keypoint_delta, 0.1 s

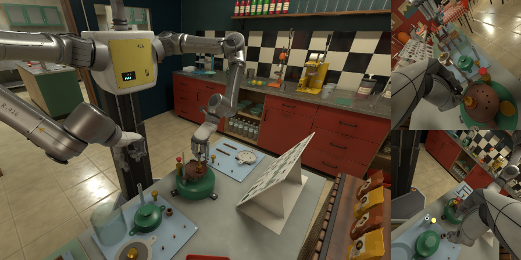R -214 396 491, 0 100 0, 47 0 88, 21, tips 14 25 134, 16 77 136, 7 47 80, -11 43 71. L 17 487 669, -1 100 1, 63 0 78, 7, tips 17 -38 134, 26 -60 136, 7 -62 135, -11 -47 60. Base. Camera 700, 0 48 88, 100 0 0

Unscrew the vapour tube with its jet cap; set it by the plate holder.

R500500500501500503497500495t500500500i500500500m500500500r500500500 L498500501487500496511500498t500488496i498506498m500507497r500500500 B500500500
